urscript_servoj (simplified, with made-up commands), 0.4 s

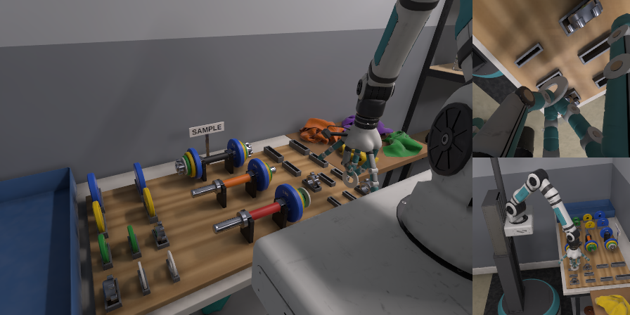R joints 39 39 112 0 30 50, 436 -309 120, 0 0 -100, 1 -100 0, 1, tips 0 -7 145, 101 -33 139, 5 7 147, -6 7 147, -101 -33 138. Torso joints 777. Base. Camera -9 324 561, 76 -41 -50, -46 -89 1
servoj([0.6891, 0.6745, 1.9479, 0.0053, 0.5154, 0.8700])
rq_move(254)
set_thumb([0.000, -0.007, 0.145])
set_index([0.101, -0.033, 0.139])
set_middle([0.005, 0.007, 0.147])
set_ring([-0.006, 0.007, 0.147])
set_little([-0.101, -0.033, 0.138])
set_torso([0.777])
set_base([0.000, 0.000, 0.0000])

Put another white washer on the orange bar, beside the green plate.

servoj([0.5025, 0.6595, 1.8952, 0.0015, 0.5853, 1.0594])
rq_move(214)
set_thumb([0.000, 0.021, 0.122])
set_index([0.096, -0.031, 0.141])
set_middle([-0.012, -0.015, 0.124])
set_ring([0.012, -0.017, 0.125])
set_little([-0.091, -0.030, 0.144])
set_base([0.000, 0.000, -0.0002])
